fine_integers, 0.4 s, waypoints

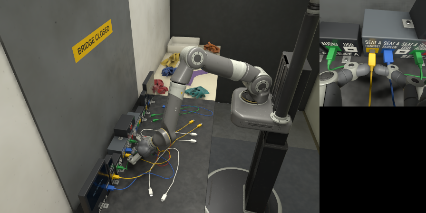R 666 344 49, 73 0 -68, 2 -100 3, 8, tips 0 -18 160, 30 126 155, 0 13 161, -30 126 155. Camera 225 1206 1047, 24 -78 -58, -96 -27 -3
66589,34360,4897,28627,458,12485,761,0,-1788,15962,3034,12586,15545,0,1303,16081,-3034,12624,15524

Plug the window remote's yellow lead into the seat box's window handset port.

67723,34417,5003,28611,461,12516,0,0,537,14305,3034,12595,15535,0,-2118,13476,-3034,12579,15578
